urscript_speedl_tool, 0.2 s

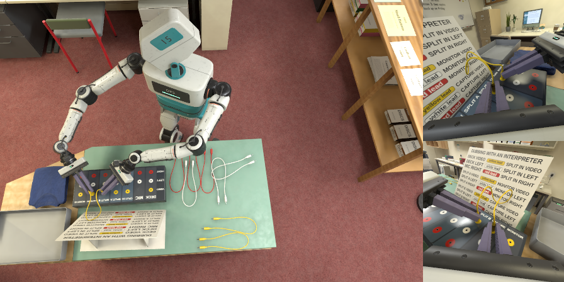R -586 1419 287, 49 46 -74, -83 -1 -56, 10. L -515 1418 287, -70 45 -56, -63 0 78, 11. Base. Camera 1507, 2 93 37, 100 -2 0

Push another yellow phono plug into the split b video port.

speedl(in_tool([-0.013, -0.002, 0.011, 0.00, 0.00, 0.00]), a=5) # right
rq_move(255) # right
speedl(in_tool([-0.015, -0.001, 0.013, 0.00, 0.00, 0.00]), a=5) # left
rq_move(255) # left
set_base([0.000, 0.000, 0.00])
